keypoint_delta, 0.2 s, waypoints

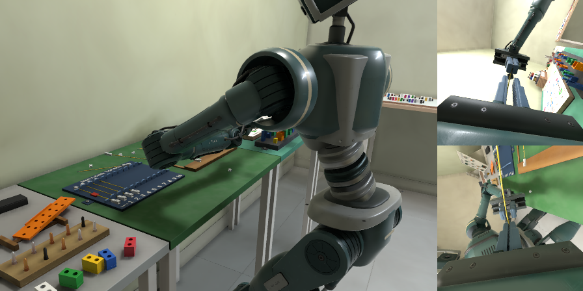R 164 228 1294, -37 42 -83, 17 91 38, 2. L 131 242 1278, 39 -41 82, 18 91 37, 12. Base. Camera 446, 1 30 95, 100 -4 0

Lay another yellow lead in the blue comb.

R500500500501504502499496498 L504495510501504502500496499 B500500500
